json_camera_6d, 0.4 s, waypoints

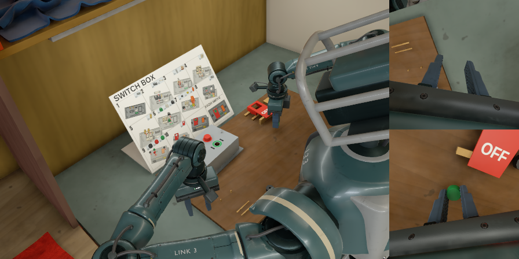R 295 -27 1390, 12 75 65, 29 -65 70, 22. L 12 208 1017, 12 75 65, -95 26 -14, 39. Base. Camera 957, -12 -76 -64
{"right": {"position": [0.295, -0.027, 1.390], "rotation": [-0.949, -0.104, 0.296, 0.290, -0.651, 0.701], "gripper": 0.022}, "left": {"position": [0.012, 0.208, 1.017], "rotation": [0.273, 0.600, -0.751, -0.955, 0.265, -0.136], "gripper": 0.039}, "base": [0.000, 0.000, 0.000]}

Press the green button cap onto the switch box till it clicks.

{"right": {"position": [0.229, -0.036, 1.338], "rotation": [-0.956, -0.083, 0.281, 0.265, -0.652, 0.711], "gripper": 0.012}, "left": {"position": [0.012, 0.208, 1.017], "rotation": [0.273, 0.601, -0.751, -0.955, 0.265, -0.136], "gripper": 0.039}, "base": [0.000, 0.000, 0.000]}
